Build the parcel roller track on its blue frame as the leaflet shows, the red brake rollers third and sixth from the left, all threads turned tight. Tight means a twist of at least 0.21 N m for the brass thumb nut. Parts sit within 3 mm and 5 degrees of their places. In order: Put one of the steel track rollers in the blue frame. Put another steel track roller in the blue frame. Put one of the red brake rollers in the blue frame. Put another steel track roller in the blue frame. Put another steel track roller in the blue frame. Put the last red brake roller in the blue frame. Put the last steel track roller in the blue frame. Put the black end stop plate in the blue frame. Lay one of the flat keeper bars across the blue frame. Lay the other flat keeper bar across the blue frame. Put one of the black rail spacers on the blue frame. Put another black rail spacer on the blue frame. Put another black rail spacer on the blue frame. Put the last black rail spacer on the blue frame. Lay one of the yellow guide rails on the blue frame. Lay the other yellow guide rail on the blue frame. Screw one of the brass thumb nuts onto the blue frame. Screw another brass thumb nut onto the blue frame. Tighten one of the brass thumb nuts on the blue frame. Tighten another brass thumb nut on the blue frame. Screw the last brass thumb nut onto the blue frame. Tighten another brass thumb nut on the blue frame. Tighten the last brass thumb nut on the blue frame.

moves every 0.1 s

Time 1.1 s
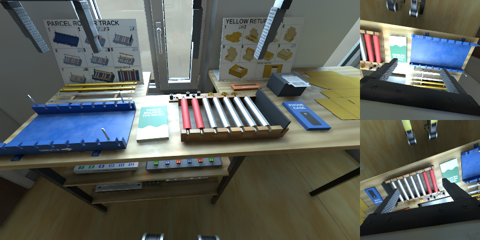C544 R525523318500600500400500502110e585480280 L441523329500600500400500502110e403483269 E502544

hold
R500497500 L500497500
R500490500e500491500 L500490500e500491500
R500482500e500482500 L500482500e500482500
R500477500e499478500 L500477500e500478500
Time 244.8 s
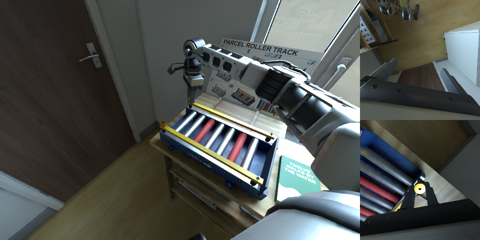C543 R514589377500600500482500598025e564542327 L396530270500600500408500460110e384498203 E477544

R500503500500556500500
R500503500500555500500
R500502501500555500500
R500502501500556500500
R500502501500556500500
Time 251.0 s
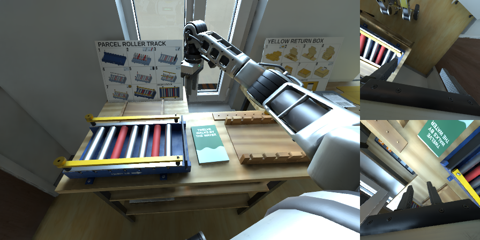C543 R514577377500600500453500412035e560545327 L396529270500600500408500460110e384498203 E477544

E512500
E524500
E526500
hold
hold
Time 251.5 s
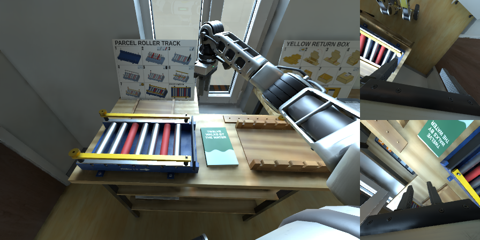C543 R527577376500600500444500417035e569545321 L400529280500600500405500469110e382498214 E482544

hold
hold
hold
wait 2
R505500499500495500500 L501501502500495500500
R511500499500488500500 L502503506500488500496
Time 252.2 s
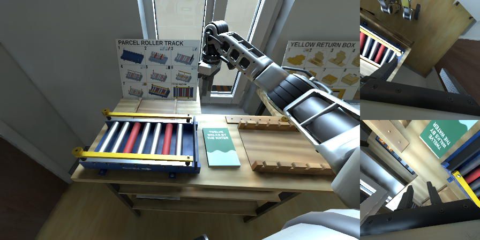C543 R530577375500600500448500414035e571545320 L401529281500600500407500464110e382498215 E483544

R519501498500479500500 L504506510500479500500
R526502497500471500503e524496494 L505509514500472500494
R530502497500467500500e529491492 L506510516500467500500
R532501497500465500500e528491491 L506511517500465500496e503497513
R532501496500464500500e526495490 L506511517500464500500
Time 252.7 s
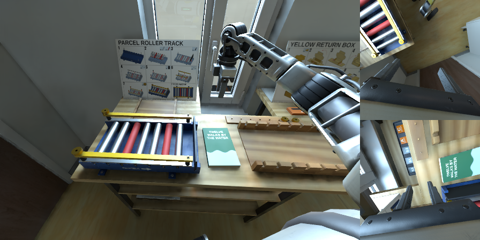C543 R546578374500600501504501400038e583542317 L403535290500600500441500419099e384495221 E483544

R532501496500464500500 L506510517501464500497
R532502496499464500500 L506510517501464500500
R532502496500464500500 L506511517500464500496
R532502497500464500500 L506511517500464500500e504499516
R533501497500464500500 L506510517500464500497
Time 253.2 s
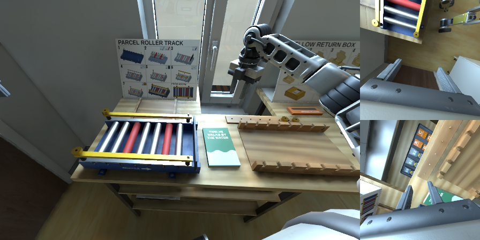C543 R563579372500600500566500425038e596541310 L407540299500600500506500400089e386493229 E483544

R532501496500464500500 L506510517501464500500
R532502496500463500500 L507511517501464500496e503502516
R533502496500463499500 L507511517500465500500
R532502496500464499500 L505511517500464500497
R532502496500464500500 L506511517501464500500e505503516
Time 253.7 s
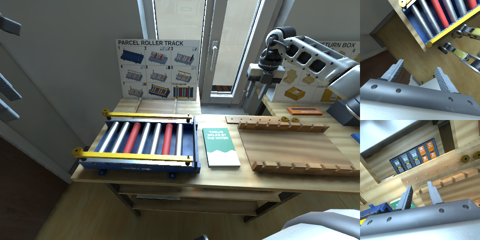C543 R581580370500600500599500485038e605539304 L410547308500600500568500427082e389493239 E483544

R532501496500464500500 L506510517501464500496e504505516
R532501497500464500500 L506510517500464500500e508500516
R532502497500464500503 L506510517500464500497
R533502496500463500500 L506511517500464500500e508502516
R532501496500463500500 L506511517500464500496e506506517
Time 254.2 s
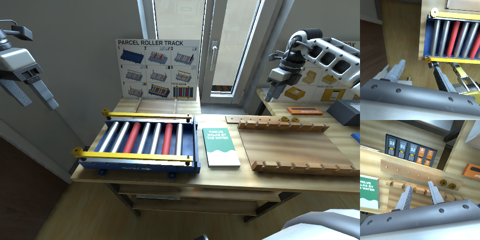C543 R599581368500600500586500552041e610537298 L413552318500600499599500487071e393494248 E483544

R532501496500464500500 L506511517501465500500
R532501496500464500500 L506511517501465500497
R532502496500464499500 L506510517500464500500
R532502497500464499500 L506510518500464500496e509508517
R531503497500465500500 L506511517500464500500
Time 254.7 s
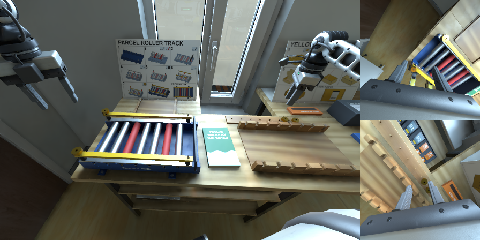C543 R617582366500600500534500594041e613536295 L416558328500600500585500553064e398496257 E483544

R528504497500469500500 L506511517500464500497
R521509498500477500500 L507510517500464500500
R514514498500486500500 L506510517500464500496e510509516
R508519499500493500500 L506511517500464500500e510510516
R505521500 L506511517501464501497e513507516
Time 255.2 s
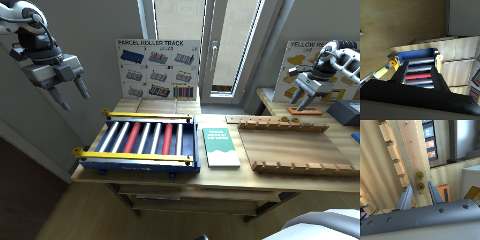C543 R626589366500600500504500600041e614537294 L420564337500600500532500595054e404500266 E483544

R503520500 L506511517501464501500
R502518500 L506511517500464500496
R501512500 L506510518500465500500e514513515
R500506500 L506511517500465500497e513515515
R500502500 L506511517500464500500
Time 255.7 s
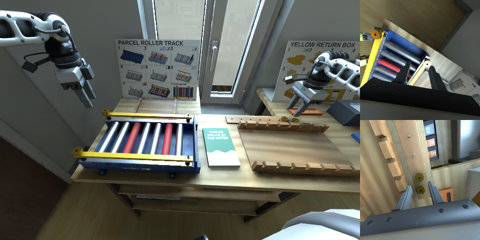C543 R627596365500600500504500600041e613539294 L423570347500600499465501594047e412506275 E483544

R500501500 L506510517500464500497
L506511517501466500500
R500501500 L506512516501469500500
L505513513500477500500
L504512511500486500500
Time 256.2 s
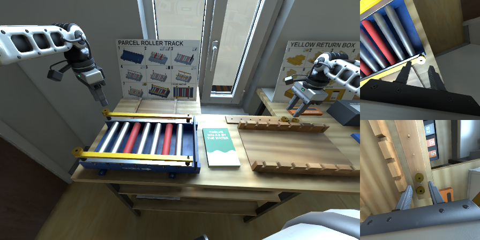C543 R627596366500600500504500600041e613539294 L426577355500600500421501562044e423514283 E483544

L503509507500494500500
L501505503
L500502501
L500501501
hold
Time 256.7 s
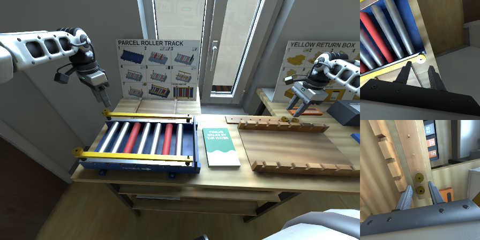C543 R627596366500600500504500600041e613539295 L427579356500600500419501559044e426518285 E483544

hold
hold
R499502500 L499501500500498500497
R498506500500500500496 L499503499500495500496
R496510500 L499505498500492500500
R495513500 L498506498500489501500
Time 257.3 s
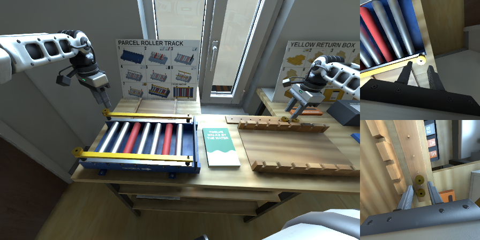C543 R625600366500600500504500600037e613540294 L426580356500600500414500552040e425518284 E483544

R496516500 L497508497500486500500
R497516500 L497510497501485500497
R498513500 L497510497500487500500
R499511500 L498510498500490500500
R500507500 L499511499500493500500
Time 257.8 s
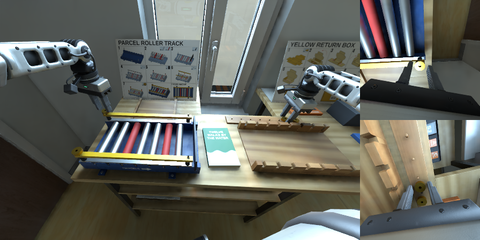C543 R624607365500600500504500600037e612542295 L425586355500600500405500530037e422518283 E483544

R500504500 L499511499
L500507499500499500500
L500504500
hold
hold
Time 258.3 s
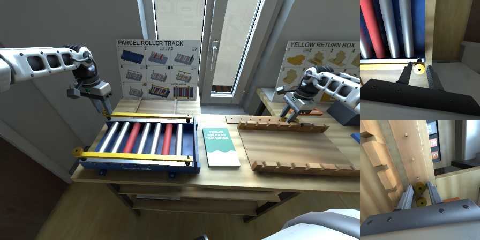C543 R624608365500600500504500600037e612543295 L425589354500600500404500528037e422520284 E483544

R500500500500500500463
hold
hold
hold
hold
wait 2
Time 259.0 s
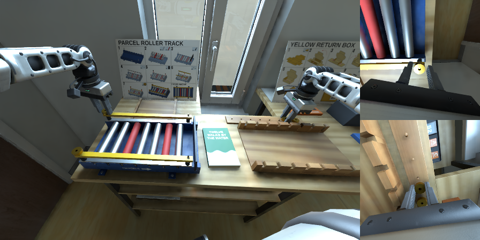C543 R624608365500600500504500600025e612543295 L425589354500600500404500528037e422520284 E483544

hold
R500495500 L500500500500512500481
R500487500 L500501500500525500500
R499473499 L499501500500538500500
R497462499 L499501500500547500500
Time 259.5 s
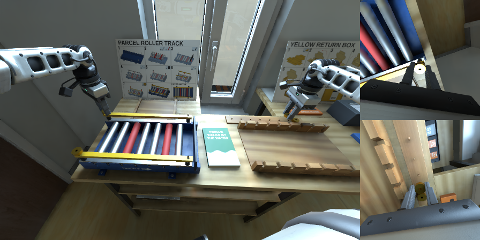C543 R624599365500600500504500600025e613541294 L425589355500600500426500567027e422521284 E483544

R495454498500499500500 L499501500500550500500
R491453496500497500500 L500501499500551501500
R483462491500490500500 L500501499500552501500
R473475486499481500500 L500501499500552500500
R463487480499473500500 L500500499499551500500
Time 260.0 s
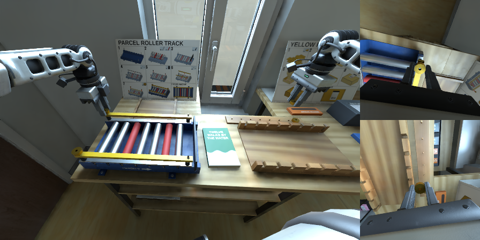C543 R614580360500600500483500599025e617535289 L425589355500600501513500599027e420522283 E483544

R456496477500467500500 L500500499499551500500
R453500475500464500500 L500500499500552500500
R452500475499463501500 L500500499500552500500
R452500475499463501500 L500500499499552500500
R452501475499463501500 L500500498499551500500
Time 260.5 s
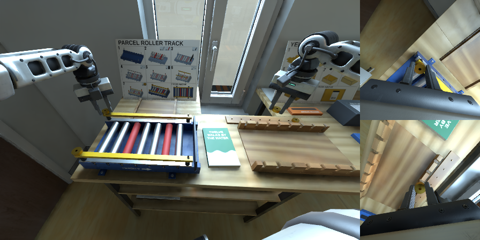C543 R589579346501600501424500566025e622533282 L425589355500600500590500544027e420524283 E483544

R452501475499463501500 L499500498500551500500
R452501475499463501500 L499500498500552501500
R452500476500463500500 L499500498500552501500
R452500476500464500500 L499500498499551500500
R452500475499464500500e490505518 L499500498499551501500
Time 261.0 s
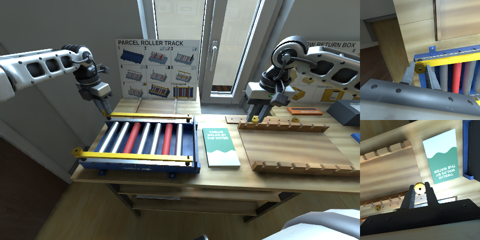C543 R563579333501600501400501501025e619535287 L425589355500600501587500450027e419525283 E483544

R453500475499464500500 L499500498499551501500
R453500476500464501500 L499500498499552500500
R452500476499464501500 L498500499499552500500
R453500475499464500500 L498500499499551501500
R453500475500464500500 L498500499500551501500
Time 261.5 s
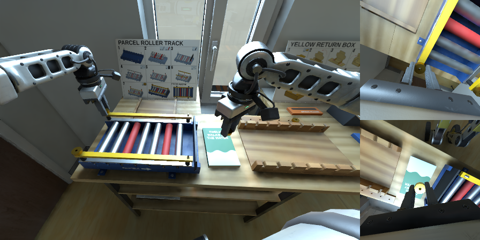C543 R537579319500600500423500437025e607540301 L425589355500600500507500400027e419526283 E483544

R453500476500464500500e463506531 L498500499500551500500
R452500476500464500500e459497531 L498500499500551500500
R454501476500466500500e457494528 L498500499500552500500
R458502478499469501500e460493522 L498500499500552501500
R468505483499477501500e469494515 L498500499500551501500
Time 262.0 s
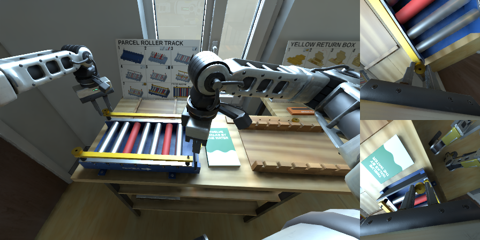C543 R513580306500600500476500403025e585539316 L425589354500600501421500439027e418527283 E483544

R478508488500486500500 L499500499500549501500
R488507494500493500500 L499500499499539501500
R495504498 L499500500499527500500
R499503499 L499500500499514500500
L499500500500505500500
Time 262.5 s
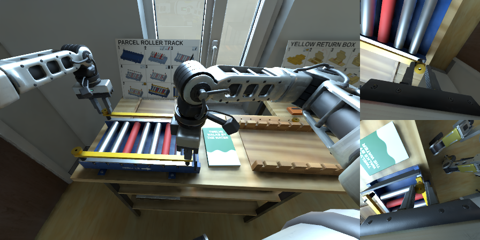C543 R508583303500600500485500401025e578539319 L425588355500600500401500488027e419527283 E483544

R499500500
hold
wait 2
R500501500500498500500
R500502500500495500500
R500504500500491500500
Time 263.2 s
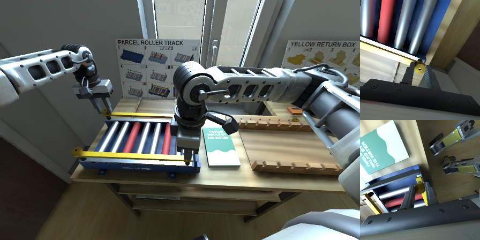C543 R508583303500600500488500401025e578539319 L425588355500600500401500489027e419527283 E483544

R501505500500489500500
R501506500500489500500
R500507500500491500500
R500508500500495500500
R500507500
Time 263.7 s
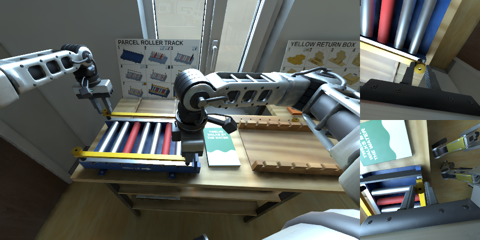C543 R508587304500600500505500400025e578541319 L425588355500600500401500489027e419527283 E483544

R500505500
hold
hold
R499503500
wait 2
R500503500500512500500 L499500500500487500510
R500503500500525500500 L499500500500473500508
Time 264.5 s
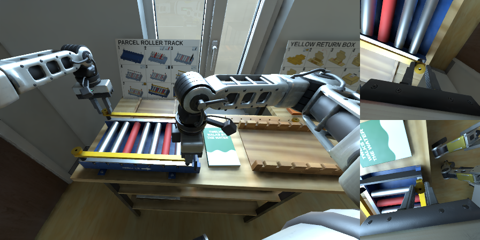C543 R508588304500600500499500400025e578542319 L425588355500600500402500481035e419527283 E483544

R500503500500538500500 L499500500500460500500
R499503500500547500500 L501500500500450500500e500495499
R499503500500551500500 L501500500500446500500
R499503501500552500500 L501500501500446500500
R500503501500552500500 L500501501500446500500
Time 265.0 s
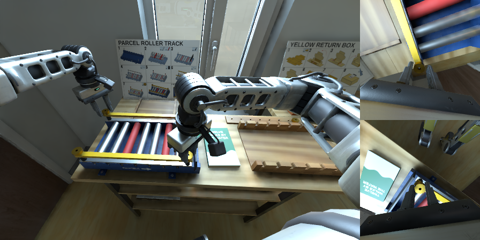C543 R508588304500600500424500435025e578544318 L425589355500600500455500411035e419527283 E483544

R500503501501552500500 L500500500500445500500
R500503501501552500500 L500500500500445500500
R500503501500552500500 L500500500500446500500
R500502501500553500500 L500500501500446500500
R500502501500553500500 L500500501500445500500
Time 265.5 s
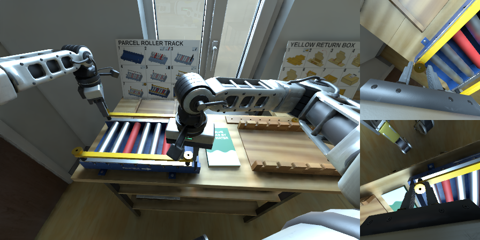C543 R508588303500600500403500526025e578546318 L425589354500600500553500415035e419526283 E483544

R501502501500552500500 L500500500500445500500
R501502501500552500500e500496500 L500500500501446500500
R501502501500552500500e502491501 L500500500501446500500e499495501
R501502501500552500500 L500500500500446500500
R501502501500552500500 L500500501500445500500
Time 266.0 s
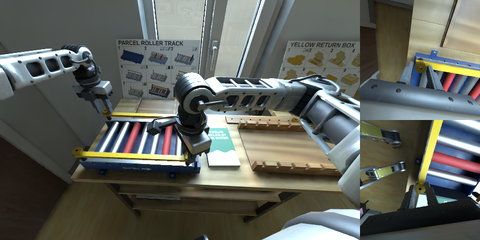C543 R508588304500600500467500594025e578545318 L425589354500600500600500503035e419524283 E483544

R501502500500553499500 L500501501500445500500
R501502500500553499500 L500500500500446500500
R501502500500552500500 L501500500500446500500
R501502500500552500500 L500500500500445500500
R501502500500552500500e501494501 L500500500500446500500
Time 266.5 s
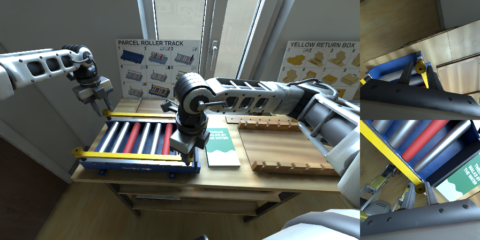C543 R508588304500600500560500580025e578547317 L425589354500600500548500588035e420524283 E483544

R501502500500552500500e502489502 L500500500500446500500e502495500
R501502499500552500500 L501500500500446500500
R501502499500552500500 L501500500500445500500
R501502499499552500500 L500500500500445500500
R501502499499552500500 L500500500500446500500
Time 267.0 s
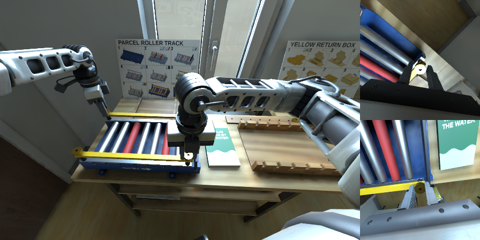C543 R508588304500600501600500496025e578546318 L425589354500600500449500586035e421522283 E483544

R500502499500552500500 L500500500500448500500
R500502499500552500500e500501500 L500500500500458500500
R500502499499550500500 L500500500500471500500
R500502499500540500500 L500500500500485500500
R500502500500528500500
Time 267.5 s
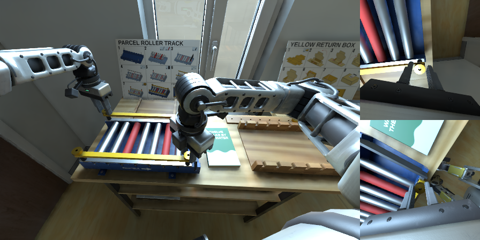C543 R508588304500600501559501419025e578547318 L425589354500600500407500536035e421521284 E483544

R500502500499515500500
hold
hold
R500502500500488500510 L500500500500513500482
R500502500500474500500 L500500500500527500500
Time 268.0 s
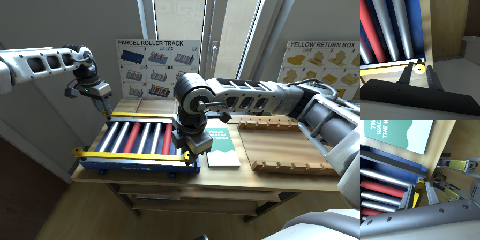C543 R508589304500600501554500416035e578547318 L425589354500600500410500543035e421521283 E483544

R500501500500460500500 L500500500500540500500
R500500500499450500500 L500500500500549500500
R500499500499446500500 L499500500500553500500
R500499500500446500500 L500500500500555500500
R500500499500445500500 L500500500500555500500
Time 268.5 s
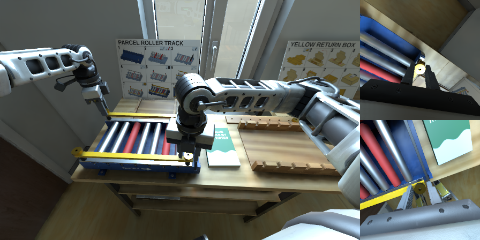C543 R508589304500600500600500491035e578546318 L425589354500600501478499598026e420523283 E483544

R500500499500445500500 L501500499499555500500
R500500500500445500500 L501500499499555500500
R500500500500445500500 L501500499499555500500
R500500500500445500500e501494501 L500500498499554500500
R500500500500445500500 L500500498500554500500
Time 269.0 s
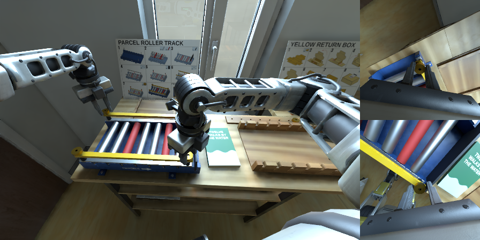C543 R508589304500600500557499582035e578544318 L425589355500600500573500569025e420524283 E483544

R500500500500446500500 L500500498500555501500
R500500499500446500500 L500500498499555501500
R500500499499445500500 L500500498499555501500e501499500
R500500500499445500500 L499500497499555501500
R500499500500445500500 L499500497499555501500
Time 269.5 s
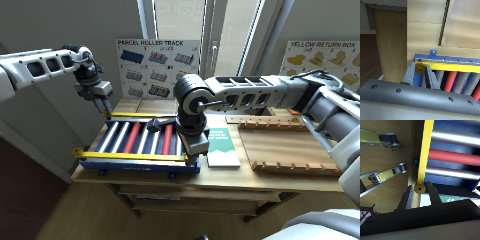C543 R508589304500600500459500591035e578542318 L425589355500600501596500472026e419525283 E483544

R500499499500445500500 L499500498499554501500
R500500499500445500500 L498500498499554501500
R500500500500445500500 L498500498499555501500
R500500500500446500500e502493501 L498500498499555501500
R500500500500446500500 L498500498500554501500
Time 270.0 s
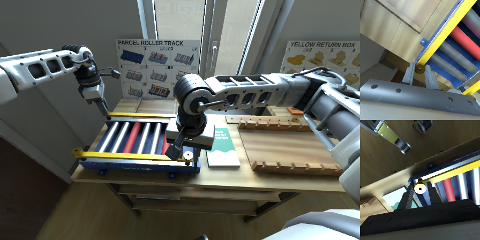C543 R508589304500600500401500510035e579540319 L425589355500600500524500403025e419526283 E483544

R500500500500445500500 L497500499500554501500
R500500499499445500500 L497500499500555501500
R499500499500445500500 L497500499500555501500
R499500500500445500500 L498500500500554501500
R500500500500445500500 L498500500500554501500
